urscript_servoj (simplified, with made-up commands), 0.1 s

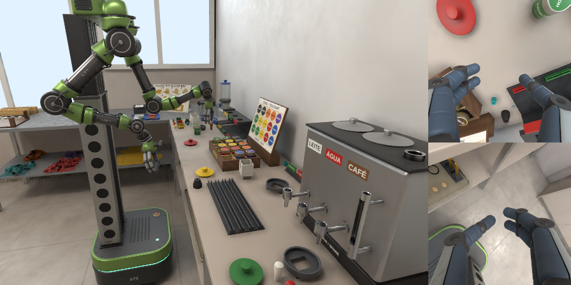R joints -4 -56 130 -3 -49 115, 175 -304 822, 14 -61 -78, -50 -72 48, 12, tips 0 -15 146, 12 14 147, -12 14 147. L joints -13 13 101 -38 -97 -119, 558 177 926, 0 0 -100, 53 85 0, 61, tips 0 40 145, 12 -39 147, -12 -39 146. Torso joints 659. Base. Camera 202 -1442 1358, 22 92 -34, 97 -23 0
right: servoj([-0.0761, -0.9800, 2.2728, -0.0457, -0.8541, 2.0015])
right: rq_move(230)
right: set_thumb([0.000, -0.015, 0.146])
right: set_index([0.012, 0.014, 0.147])
right: set_middle([-0.012, 0.014, 0.147])
left: servoj([-0.2286, 0.2350, 1.7549, -0.6558, -1.6948, -2.0846])
left: rq_move(131)
left: set_thumb([0.000, 0.040, 0.145])
left: set_index([0.012, -0.039, 0.147])
left: set_middle([-0.012, -0.039, 0.146])
set_torso([0.659])
set_base([0.000, 0.000, 0.0000])

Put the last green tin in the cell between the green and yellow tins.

right: rq_move(231)
right: set_thumb([0.000, -0.015, 0.145])
right: set_index([0.012, 0.013, 0.147])
left: servoj([-0.1010, 0.1673, 1.8474, -0.6385, -1.6828, -2.1416])
left: rq_move(130)
left: set_middle([-0.012, -0.039, 0.147])
set_base([0.000, 0.000, 0.0001])
